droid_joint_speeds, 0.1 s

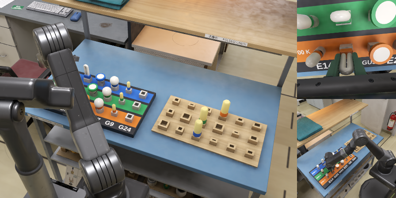R joints -51 51 75 0 54 51, 469 398 943, 0 0 -100, -1 -100 0, 25. Torso joints 527. Base. Camera -411 -335 1997, 66 25 -71, 36 -93 1

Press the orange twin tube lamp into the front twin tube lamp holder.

[0.01, 0.00, 0.00, 0.01, 0.00, -0.06, 1.00, 0.001, 0.000, 0.000, 0.00]
